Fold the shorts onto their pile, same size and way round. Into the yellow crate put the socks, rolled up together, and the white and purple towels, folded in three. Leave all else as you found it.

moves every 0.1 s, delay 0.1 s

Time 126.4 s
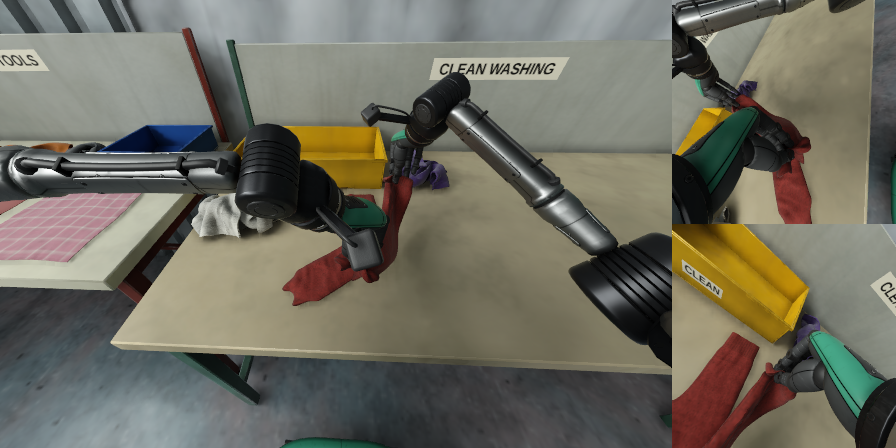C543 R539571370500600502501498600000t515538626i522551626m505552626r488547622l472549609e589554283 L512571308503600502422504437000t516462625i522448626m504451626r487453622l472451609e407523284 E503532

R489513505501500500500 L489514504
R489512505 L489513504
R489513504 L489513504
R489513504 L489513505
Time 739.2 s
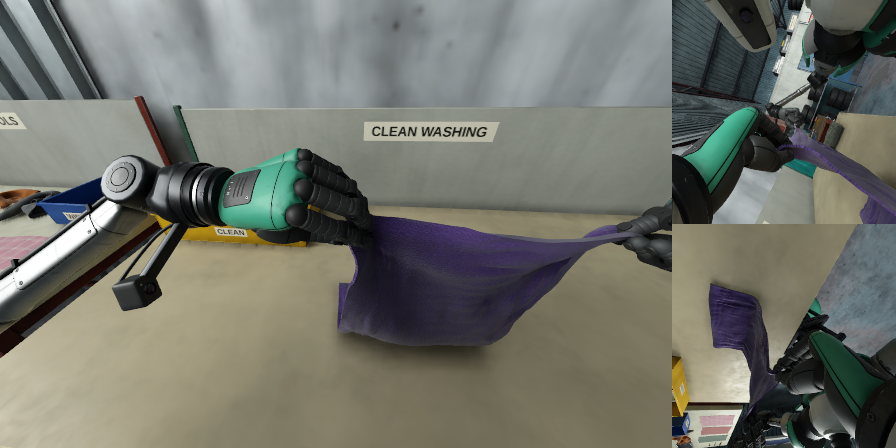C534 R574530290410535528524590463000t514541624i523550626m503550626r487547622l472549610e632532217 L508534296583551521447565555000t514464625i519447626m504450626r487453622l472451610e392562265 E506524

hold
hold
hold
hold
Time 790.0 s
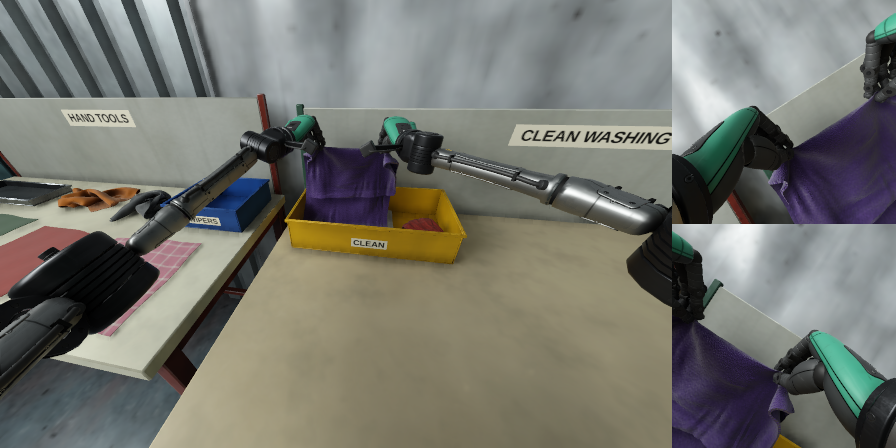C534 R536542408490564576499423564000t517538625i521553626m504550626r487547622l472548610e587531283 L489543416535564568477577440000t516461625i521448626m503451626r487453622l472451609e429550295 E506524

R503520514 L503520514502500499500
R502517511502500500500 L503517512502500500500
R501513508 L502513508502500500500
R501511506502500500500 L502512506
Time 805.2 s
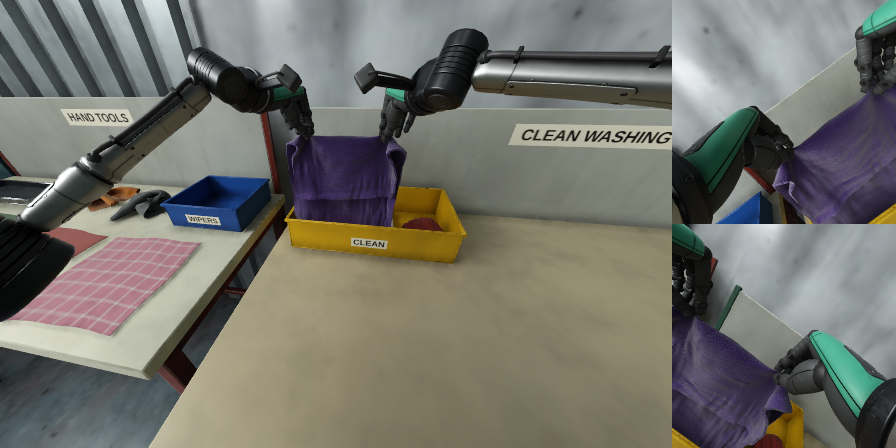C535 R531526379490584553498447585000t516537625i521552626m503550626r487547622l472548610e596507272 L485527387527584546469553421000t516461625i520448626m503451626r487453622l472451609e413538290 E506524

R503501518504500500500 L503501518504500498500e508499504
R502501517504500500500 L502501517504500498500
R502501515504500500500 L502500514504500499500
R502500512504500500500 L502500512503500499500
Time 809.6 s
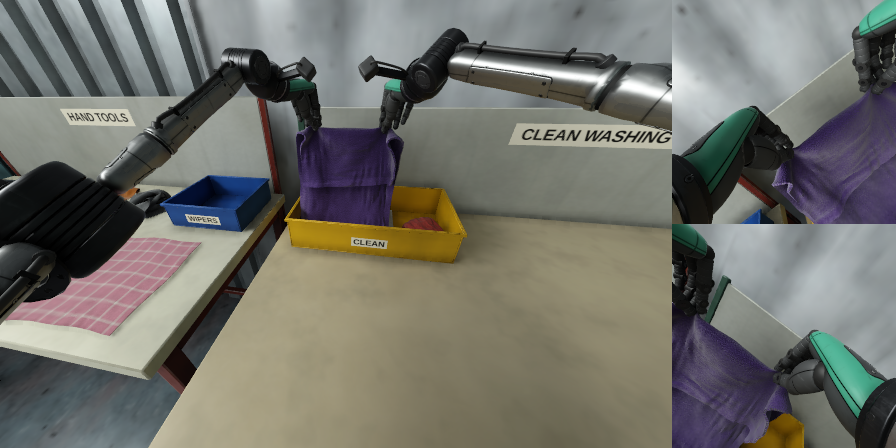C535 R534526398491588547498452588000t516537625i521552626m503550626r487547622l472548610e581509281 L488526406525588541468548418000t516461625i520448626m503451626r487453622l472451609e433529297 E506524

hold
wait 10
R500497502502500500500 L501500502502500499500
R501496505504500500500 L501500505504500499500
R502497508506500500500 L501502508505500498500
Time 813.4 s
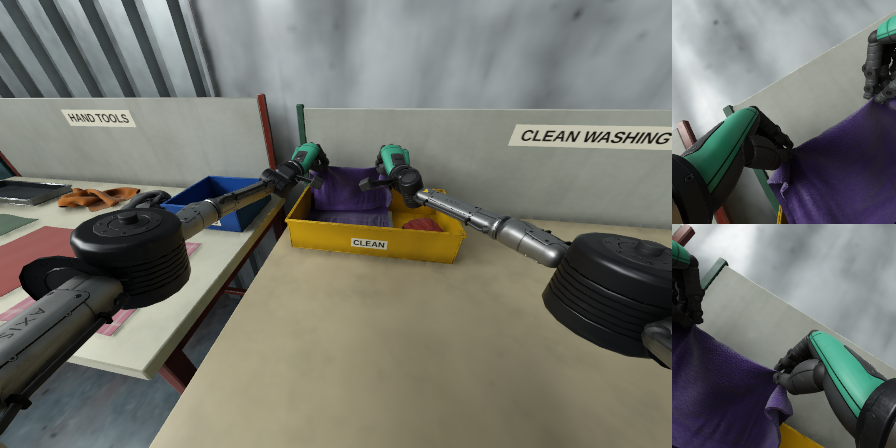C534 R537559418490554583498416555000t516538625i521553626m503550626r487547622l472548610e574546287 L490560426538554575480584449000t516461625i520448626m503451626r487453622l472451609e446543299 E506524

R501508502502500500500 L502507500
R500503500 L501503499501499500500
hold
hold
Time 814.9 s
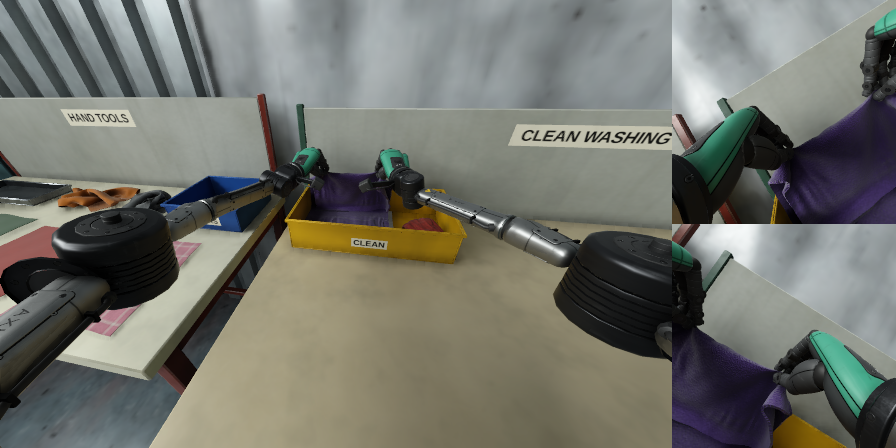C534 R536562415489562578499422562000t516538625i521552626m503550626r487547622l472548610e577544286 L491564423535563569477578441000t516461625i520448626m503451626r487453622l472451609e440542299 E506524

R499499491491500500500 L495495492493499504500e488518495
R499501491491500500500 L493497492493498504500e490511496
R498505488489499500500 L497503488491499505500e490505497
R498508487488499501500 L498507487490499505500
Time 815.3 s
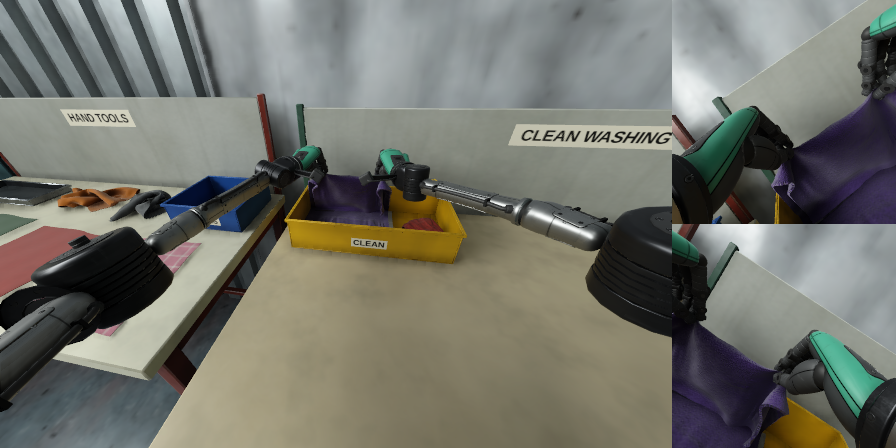C534 R536563411489572569498431572000t516537625i521552626m503550626r487547622l472548610e581537286 L489564419531572562473569433000t516461625i520448626m503451626r487453622l472451609e434549297 E506524

R499513486487499501500 L498513486489499505500
R498516487487499501500 L499515487489500505500
R499516488487499501500 L499517488489500506500
R497516488487499501500 L499516488489500506500
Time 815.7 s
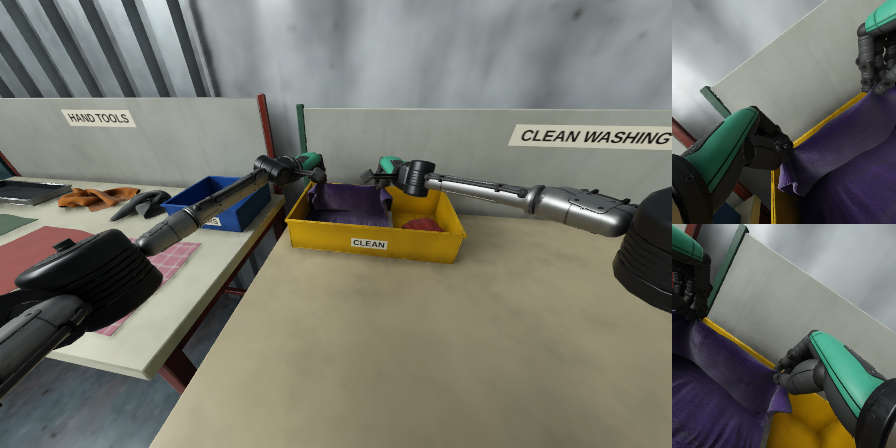C534 R535569405487582555498444583000t516537625i521552626m503549625r487547622l472548610e583531285 L489569413525583550470556423000t516461625i520448626m503451626r487453622l472451609e430549296 E506524

R498515488487500500500t501524490i499484493m501494497 L499515488489499506500
R498514489488500500500 L499514489489499506500
R499515490488500501500 L499514489489500506500
R499515490488499501500i492487495 L499515490489500506500
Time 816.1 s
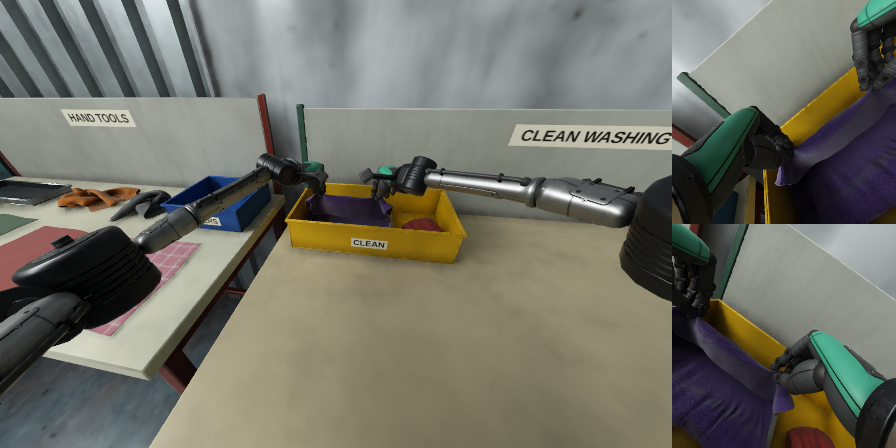C534 R534576400486591540498459591000t518538625i528550626m503549625r487547622l472548610e582528285 L488576408517591537467541415000t516461625i520449626m503451626r487453622l472451609e430548296 E506524

R498514491488499501500 L499514491490500505500
R498511492490500501500 L499512493491499504500
R499509494493500501500 L499509495493499504500
R500506496495500500500t502523491i496485494 L500505496496500503500
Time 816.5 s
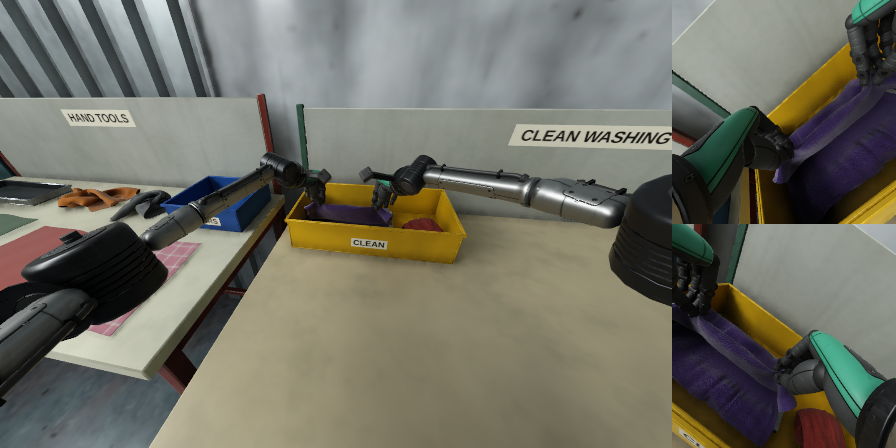C534 R533581396485595526498473596000t515539625i524551626m503549625r487547622l472548610e580528286 L487582404511596524465526410000t516461625i520449626m503451626r487453622l472451609e433547297 E506524

L500502498i499515494
hold
hold
Rm501494497
hold
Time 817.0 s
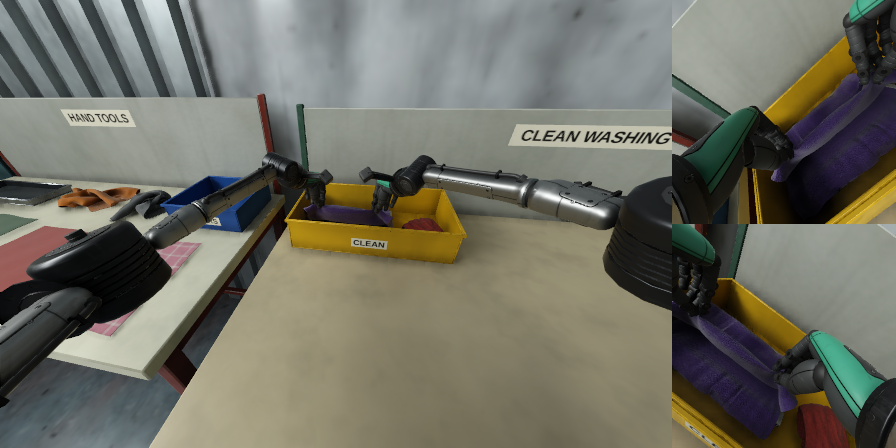C534 R533583396485596523498477597000t516538625i524551626m503549625r487547622l472548610e580529286 L487583404509597522464524410000t515461625i520449626m503451626r487453622l472451609e434547297 E506524

hold
hold
R501499500
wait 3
R500502498499500500500 L499501498499500501500
R500504497498500500500 L499503497497500501500
R499506495496500500500 L499506496496500502500
R499507494494500500500 L499508494495500502500
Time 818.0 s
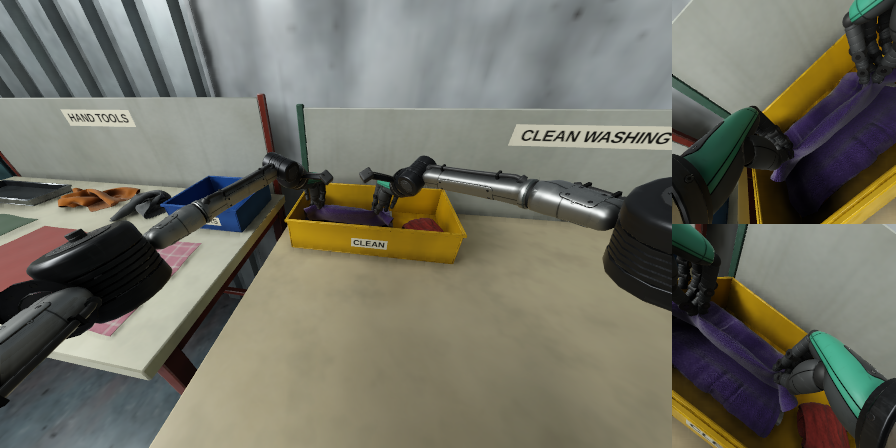C534 R534583395485596522498478597000t516538625i524551626m503549625r487547622l472548610e580530286 L487584403509598520464522409000t515461625i520449626m503451626r487453622l472451609e434547297 E506524

R499509494493500500500 L499509493495500503500
R499511493493500501500 L499510493494500503500
R499512493493500501500 L499511494493500503500
R499511494493500500500 L499512494493500503500
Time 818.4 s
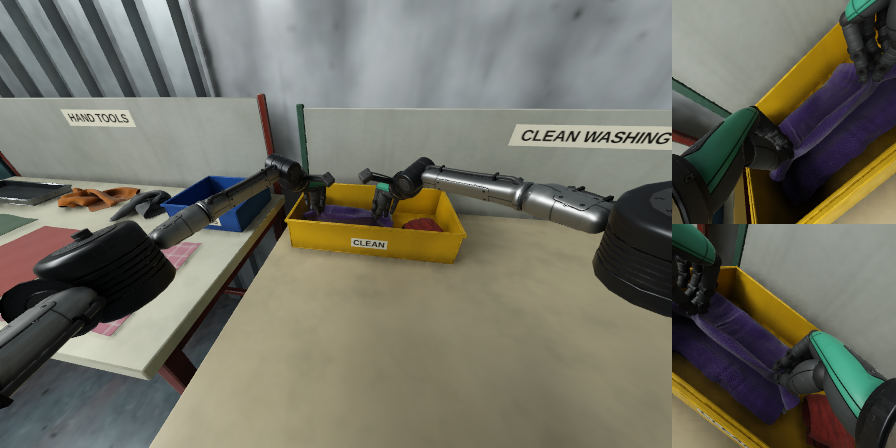C534 R533587392484598513498487599000t516538625i524550626m503549625r487547622l472548610e579531286 L487588400506599513464514408000t515461625i520449626m503451626r487453622l472451609e436547297 E506524

R499510495494499500500e493502502 L499511494494500503500
R499510495495499500500 L499510495495500503500
R500507496496500500500 L499508496496500502500
R500506496497500499500 L500506497
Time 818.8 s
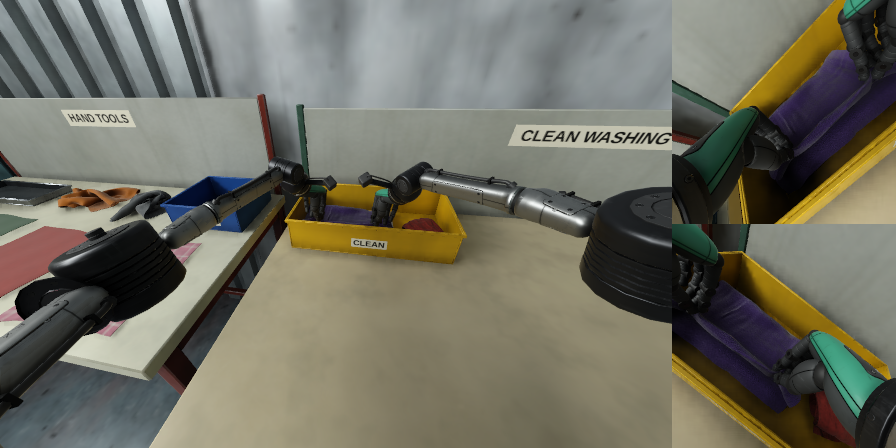C534 R533592390483599504497495600000t516538625i524550626m503548625r487547622l472548610e577533287 L486593398502600504463504407000t515461625i520449626m503451626r487453622l472451609e439547298 E506524

R500502498498500500500 L499503499499500501500
R500501499
hold
hold
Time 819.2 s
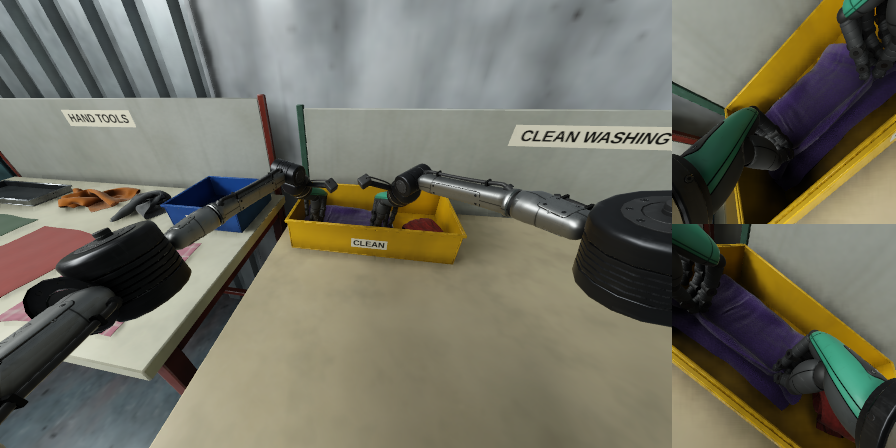C534 R533594389483599501497498600000t516538625i524550626m503548625r487547622l472548610e576534287 L486595397500600502463502407000t515462625i520449626m503451626r487453622l472451609e440547298 E506524

hold
R500501499499500499500 L499500499499500500500
R500502498497500499500 L499502498497500501500
R500503497496500500500 L500503497496500501500
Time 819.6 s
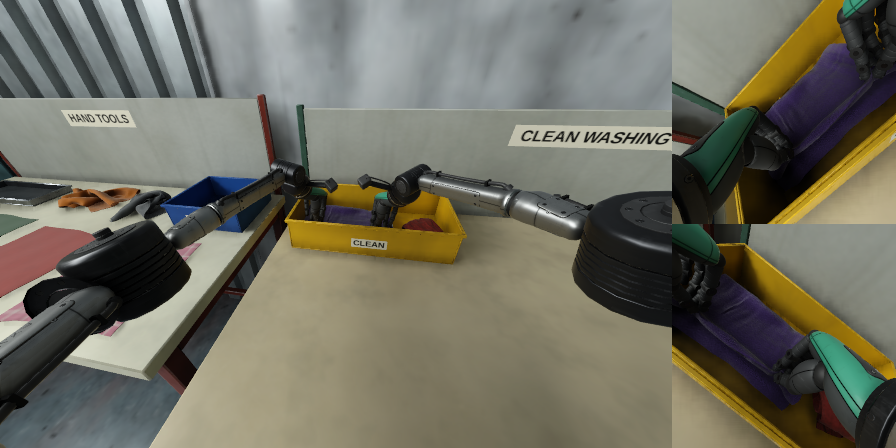C534 R533594389484599501497499600000t516538625i524550626m503548625r487547622l472548610e575534287 L486595397500600501463501407000t515462625i520449626m503451626r487453622l472451609e440547298 E506524

R500503498497500500500 L500503497497500501500
R500502498498500500500
L499500499499500501500
hold
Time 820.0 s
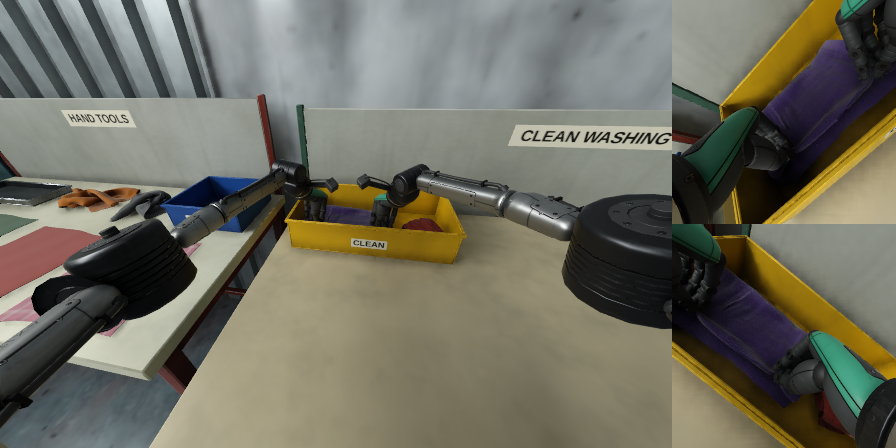C534 R532595388484599496497503600000t516538625i524550626m503548625r487547622l472548610e574535288 L486596396499600497463497407000t515462625i520449626m503451626r487453622l472451609e442547298 E506524

hold
L500500500
Rt501518493i496490496m501498499r500504500l500504500 Lt501482493i500510496m501502498r500497500l500497500
Rt500504497i497502499m501508500r500511501l499509501 Lt500496497i501497499m501492499r500492500l499490501
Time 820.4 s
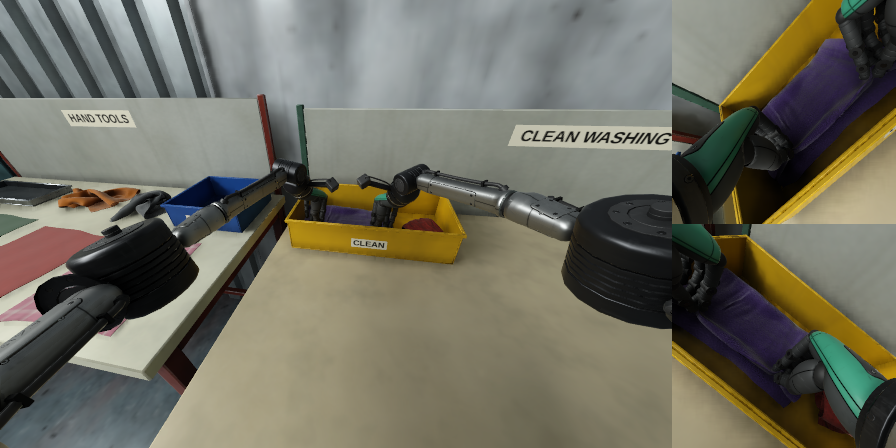C534 R532595388484599496497503600000t516538625i524550626m503548625r487547622l472548610e574535288 L486596396499600497463496407000t515462625i520449626m503451626r487453622l472451609e443547298 E506524

Rt500492499i499515501m501511499r500518500l498517500 Lt500509499i501492499m501488500r499483501l499484501
Rt501489499i499515500m501516500r500513500l500514500 Lt499512499i501485500m500485500r500486500l500484500
Rt501488500i498517499m500514501r501508499l501508499 Lt499514500i500485499m500489500l501490499
Rt500494500i498507498m500508501r500505500l501506499 Lt500506500i500491500m500494500r501494500l501495499
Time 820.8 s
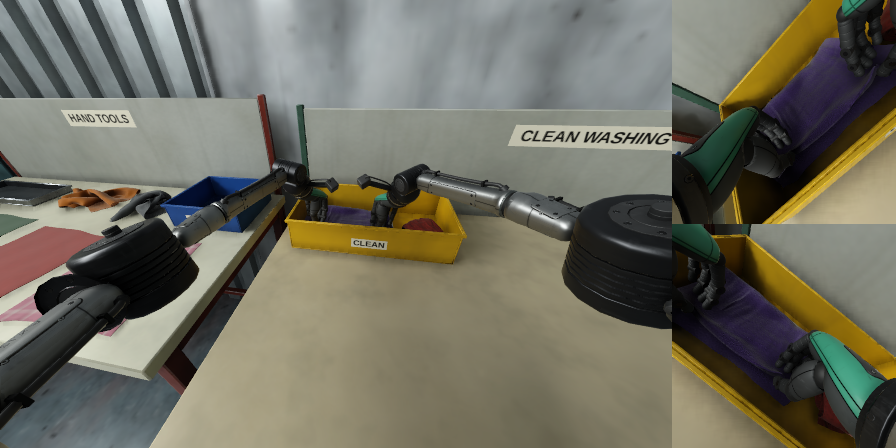C534 R533595388484599496497503600017t515530624i522563626m504562625r487563622l471565610e574535288 L486596396499600497463496407017t515470624i521438625m504437625r487437622l472435610e443547298 E506524

Ri499502499m500502500 Li500498500
Ri500498500r500502500l501503500
Rt500501500
hold
hold
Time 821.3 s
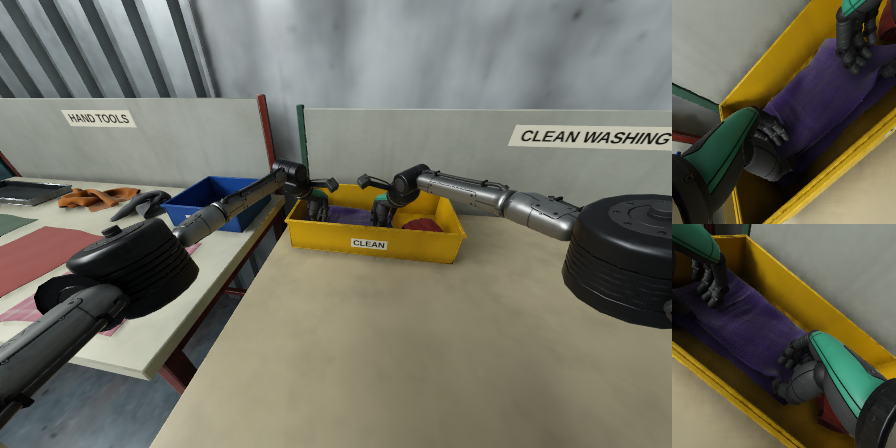C534 R533595388484599496497503600025t515527624i521566626m504567625r488567622l473569609e574535288 L486596396499600497463496407025t515473624i521433625m504434625r488433622l472432609e443547298 E506524

hold
R500497500 L500496500
R500493500 L500493500
R500487500 L500487500
R500484500 L500484500
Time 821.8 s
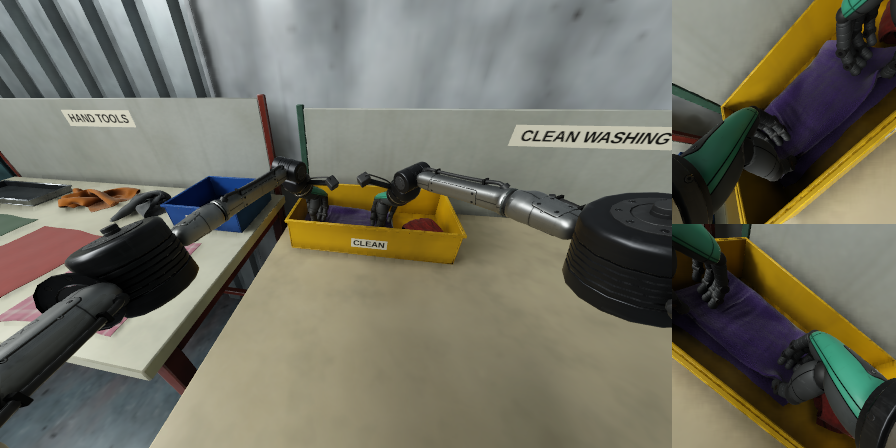C534 R532594388484599496497503600024t515527624i521566626m504567625r488567622l473569609e574534288 L486594396499600497463496407025t515473624i521433625m504434625r488433622l472432609e443546298 E506524

R500480500501500500500 L500480500501500499500
R500478500503500499500 L500478499502500499500
R500476499504500499500 L499476499503500498500
R500476499504500499500 L499477499504500498500
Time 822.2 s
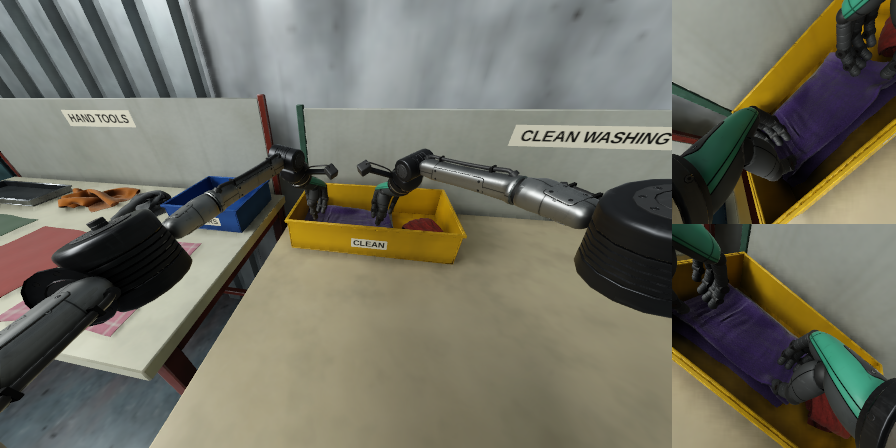C534 R532586388485599499497501600024t515527624i521566626m504567625r488567622l473569609e575531287 L486586396500600499463499407025t515473624i521433625m504434625r488433622l472432609e441544299 E506524

R500476498504500499500 L499477498504500497500e485492500
R500477498504500499500e507484496 L499477498503500497500
R500478497505500499500 L499477497504500497500
R499477497506500499500 L500477496505500496500
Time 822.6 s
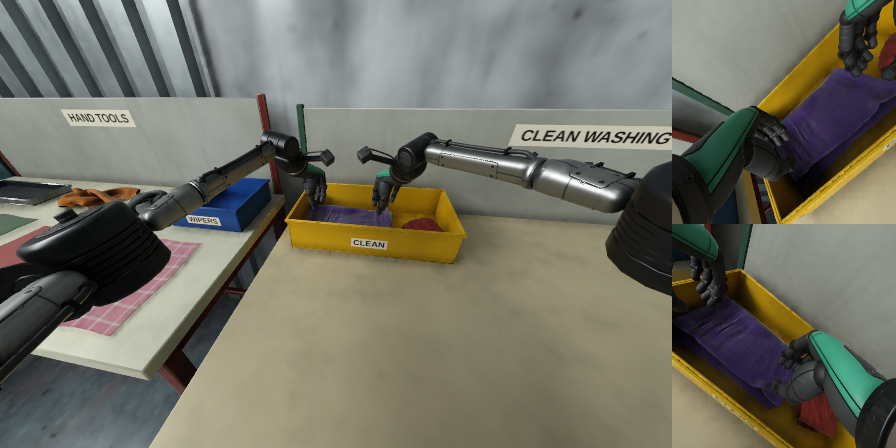C534 R533576388486599505497495600024t515527624i521566626m504567625r488567622l473569609e579525286 L486577396504600504463505407025t515473624i521433625m504434625r488433622l472432609e436541298 E506524

R499478495506500499500 L499478495505500496500
R499478494506500498500 L498478494505500496500
R499480493506500498500 L498479493505500496500
R499481493505500499500 L498481493504500496500
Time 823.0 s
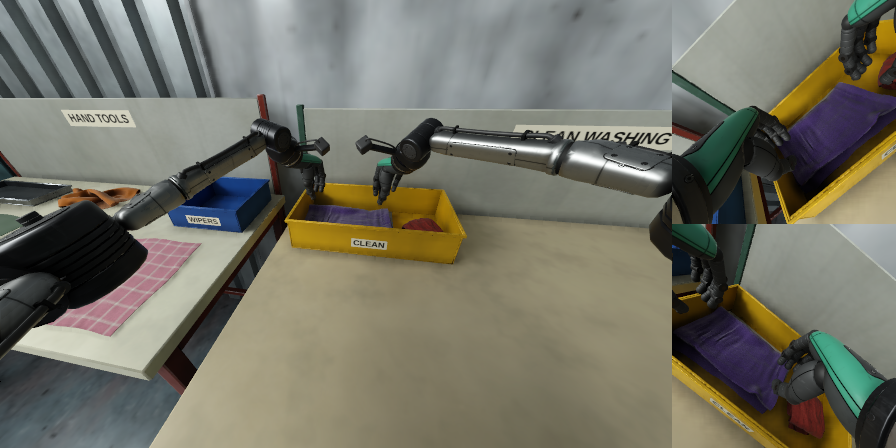C534 R532567386488598514497486599024t515527624i521566626m504567625r488567622l473569609e583520283 L486568394509599512464514408025t515473624i521433625m504434625r488433622l472432609e429540297 E506524

R499484494504500499500 L499485494503501497500
R499488495503500499500 L499489495502501498500
Re502492496 L500494497501500499500
R500498499
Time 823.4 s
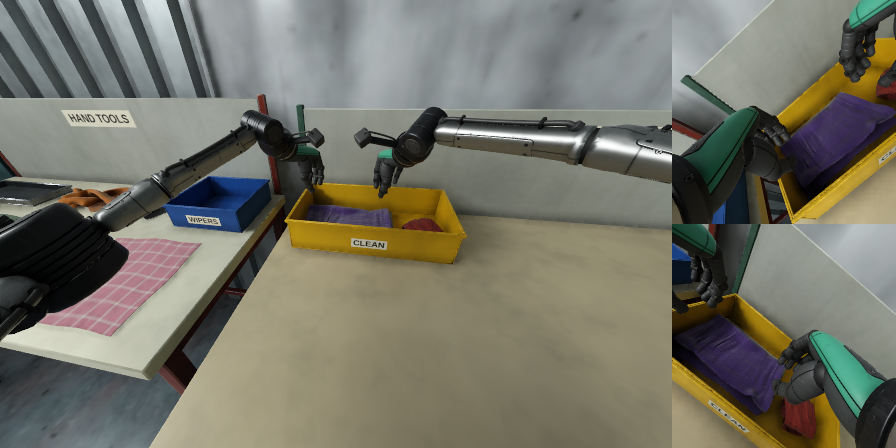C534 R532561384490598519497481598024t515527624i521566626m504567625r488567622l473569609e586516281 L486562392513598516464519409025t515473624i521433625m504434625r488433622l472432609e424540295 E506524

hold
hold
R502497495501500500500t500498500i500502500m500502500r500503500l500502500 L498498496501500500500t500502500i500498500m500497500r500498500l500497500
R505495490502500500500t500492500i500508500m500508500r500508500l500508500 L497495491502500499500t500508500i500492500m500492500r500492500l500491500
R508493483504500500500t500487500i500513500m500513500r500511500l500512500 L495492485504500499500t500513500i500487500m500487500r500489500l501489500
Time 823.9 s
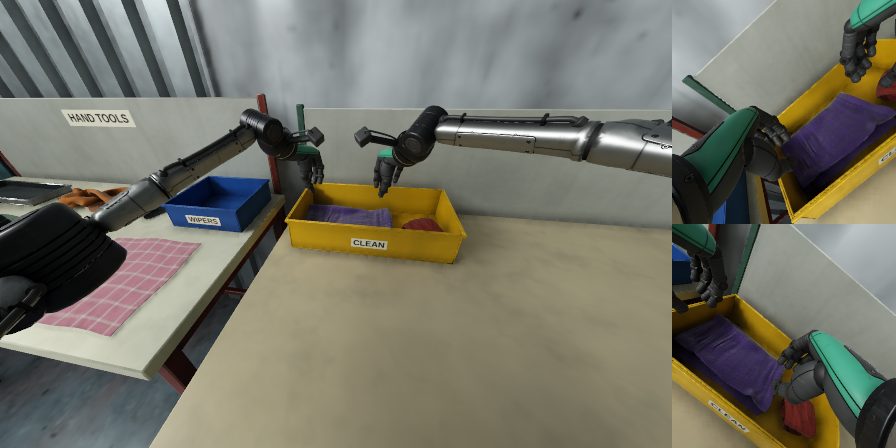C534 R532561384490598519497480598025t515527624i521567626m504567625r488567622l473569609e586514280 L485562391513598516464520409026t515473624i521433625m504433625r488433622l472431609e423539294 E506524

R510492479505500500500t500483500i500517500m500516500r500516500l500517500 L493491481504499499500t500517500i500483500m500484500r500488500l500483500
R512490475505500500500t500482500i500518500m500517500r500518500l500514499 L492490477505499498500t500518500i500483500m500482500r500485500l500484499
R514489473505500500500t500481500i500518500m500517500r500518500l500513497 L492489475505500498500t500518500i500482500m500482500r500482500l500484497
R514489471505499499500t500484501i500517500m500518500r500518500l500512495 L492489474505500498500t500516501i500483500m500482500r500480499l500487495e473499484
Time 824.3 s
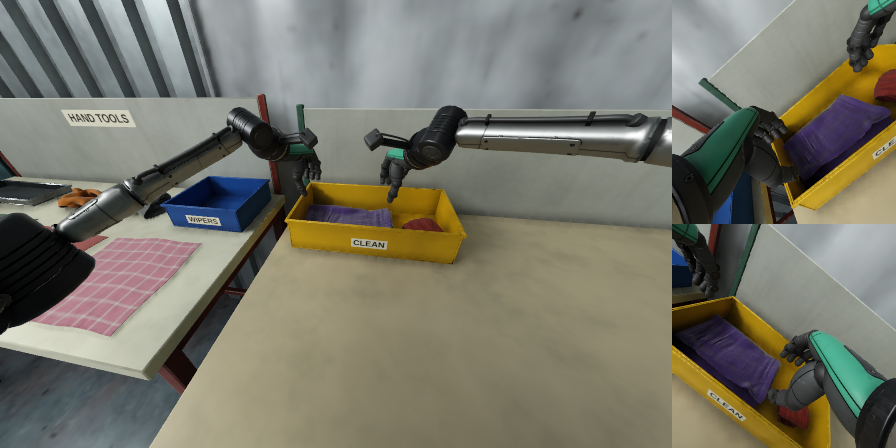C534 R536558376490596526497474596060t515510624i521585626m504585625r488585622l473588609e596511274 L483558385514596522466526410061t515491624i521415626m504415625r488418622l472412609e414541291 E506524

R515490471506499499500t500484499i500512499m500516500r500515500l500512495 L492490474505499498500t500516499i500488499m500485500r500484499l501491496
R515491472506499500500i500508498r500511499e525497475 L492490474505499498500i500492498m500490500l500493496
R516491472505500500500i500504499l500505498 L494490474505500498500r500494500l500495497
R515491473504499499500l499503498 L495491474505500499500l499496498
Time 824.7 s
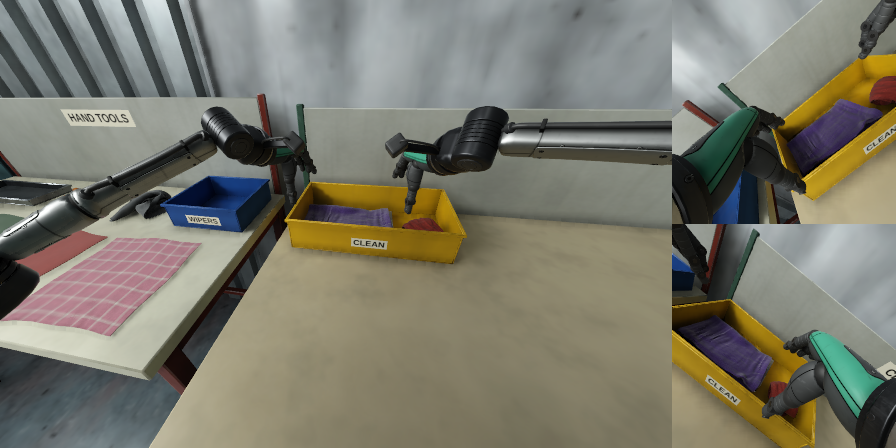C534 R542553365490593534496465594096t515489624i521601626m504605625r487605622l472602604e607510264 L480554375517594530467534412096t515510624i521399626m504395626r488397621l473399604e403541284 E506524

R516492473504499499500 L495492475504500499500
R516492473503499499500 L495492475503500499500
R516492473503499499500 L495492475502501500500
R516493473502498498500 L496493474502501500500
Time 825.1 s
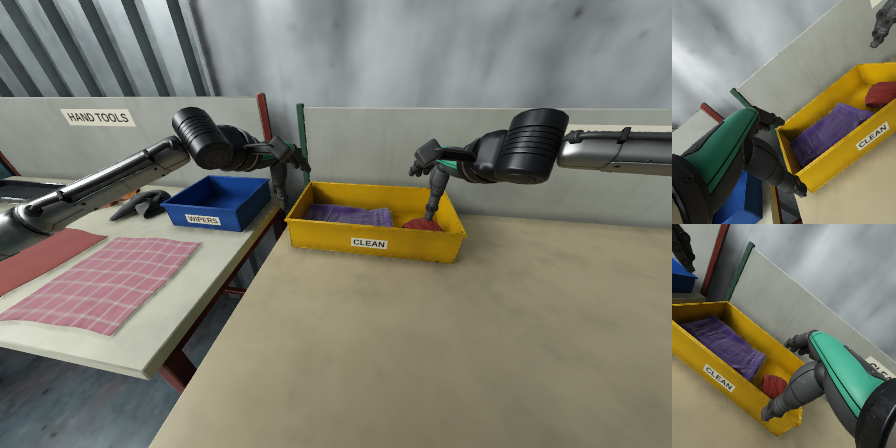C535 R549550354491591540495460591096t515488623i521606624m504606625r487607621l472601604e617511254 L478550364518591536468540414096t515512623i521399626m504394626r488393622l472396602e396541277 E506524

R517493473502498498500 L496493474502501500500
R517493473502498498500e516509470 L496493474502501500500e487494484
R517493473502498499500 L496493474502501501500
R517494473502498499500 L496494474503501500500
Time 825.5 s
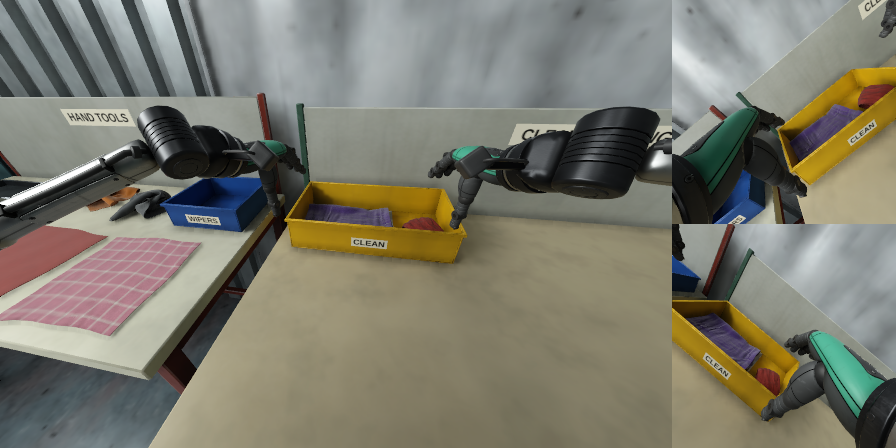C535 R555547343492590543492456590096t515488623i521606624m504606625r487607621l472601604e624515242 L477547354519590539467543416096t515512623i521399626m504394626r488393622l472396602e391540271 E506524

R517495474502498498500 L496495475
R516494476502499498500 L496495477502501500500
R515495478502499499500 L496495479502501501500
R512497483501499499500 L497498483
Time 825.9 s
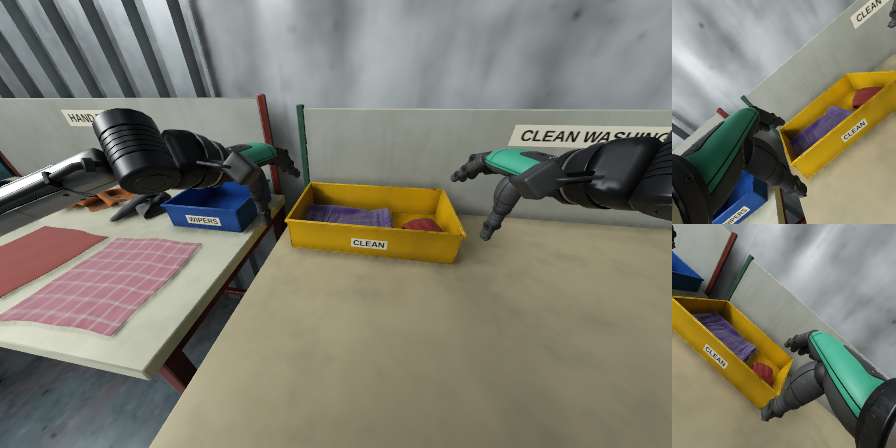C534 R562545333493588546489453588096t515488623i521606624m504606625r487607621l472601604e630523229 L475545344519589542466546418096t515512623i521399626m504394626r488393622l472396602e386539264 E506524

R509498488 L498498488501500500500
R504499494 L499499494
R501500498500500500500
R500500500
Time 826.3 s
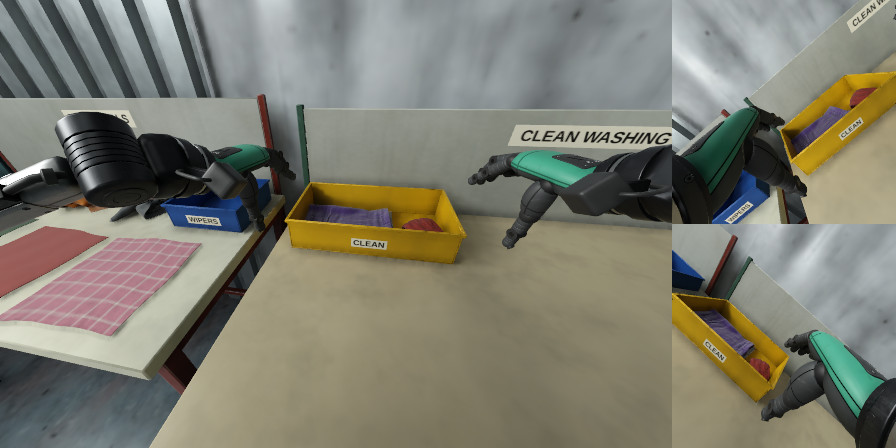C534 R566544327493588547487452587096t515488623i521606624m504606625r487607621l472601604e631528223 L474544339519588544466548419096t515512623i521399626m504394626r488393622l472396602e384538260 E506524

hold
hold
hold
hold
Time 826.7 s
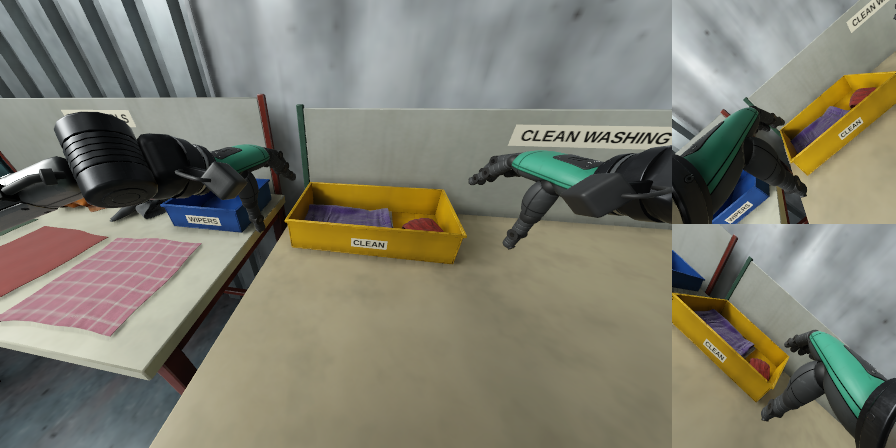C534 R566544327493588547487452587096t515488623i521606624m504606625r487607621l472601604e631528223 L474544339519588544466548419096t515512623i521399626m504394626r488393622l472396602e384538260 E506524

hold
hold
hold
hold
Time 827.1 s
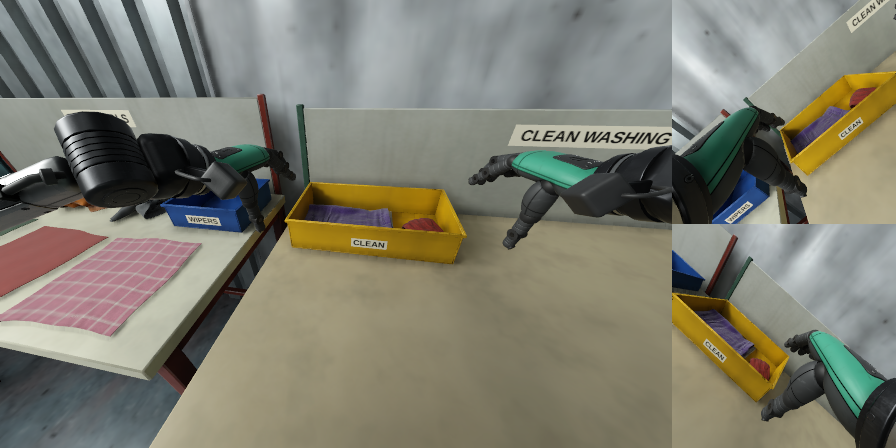C534 R566544327493588547487452587096t515488623i521606624m504606625r487607621l472601604e631528223 L474544339519588544466548419096t515512623i521399626m504394626r488393622l472396602e384538260 E506524

hold
hold
hold
hold
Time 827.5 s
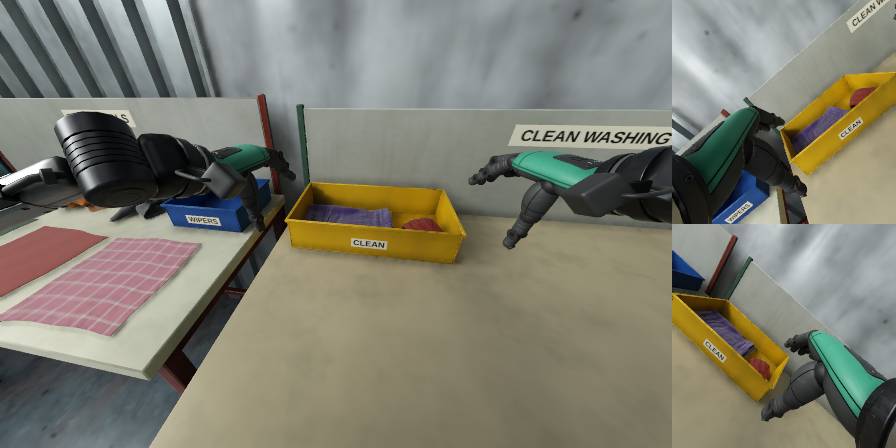C534 R566544327493588547487452587096t515488623i521606624m504606625r487607621l472601604e631528223 L474544339519588544466548419096t515512623i521399626m504394626r488393622l472396602e384538260 E506524

done
